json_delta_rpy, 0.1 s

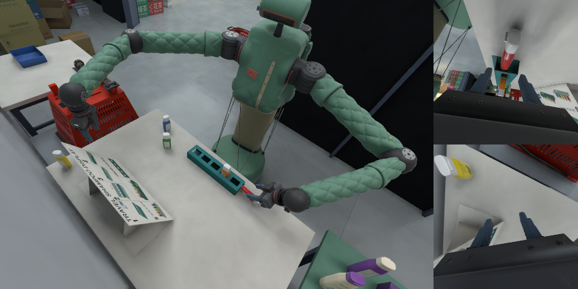R 910 -446 159, 0 1 -100, -89 -45 0, 58. L 687 281 80, -14 -69 -71, 98 -20 0, 58. Base. Camera 1188 277 891, -59 -26 -76, -53 84 12

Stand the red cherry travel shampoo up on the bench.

{"right": {"position": {"x": 17.3, "y": -14.7, "z": -2.7}}}
